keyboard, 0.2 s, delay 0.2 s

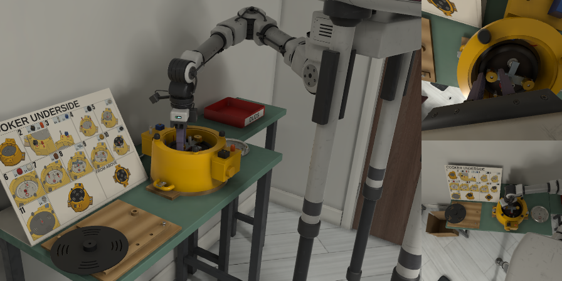R -66 562 1230, 0 100 0, 10 0 100, 31. Base. Camera 1447, 2 41 91, 100 -4 0

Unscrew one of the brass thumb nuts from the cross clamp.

> e25
